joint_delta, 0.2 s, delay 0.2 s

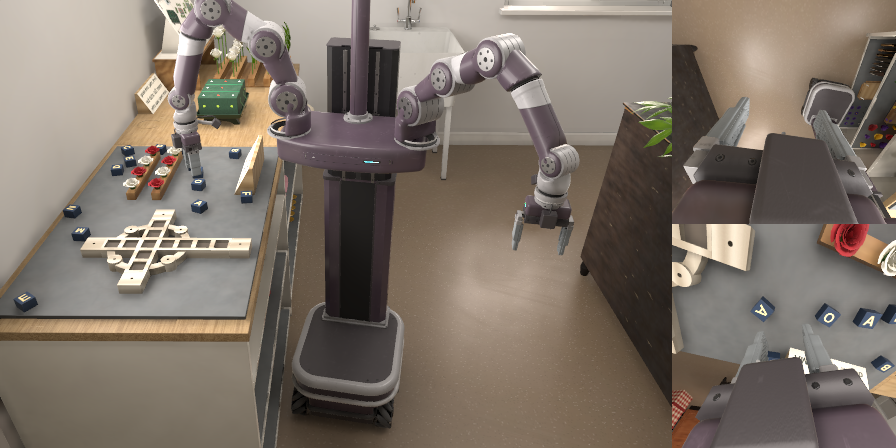R joints 77 18 25 119 3 19 -29, 131 -478 138, 1 2 -100, -78 -63 -2, 50. L joints 43 45 1 91 0 43 -43, 398 503 160, 0 0 -100, 0 -100 0, 94. Torso joints 820. Base. Camera 1552 224 932, -82 -15 -55, -18 98 0

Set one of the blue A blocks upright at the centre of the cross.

R691592490397476520459500 L500500500501499499501500
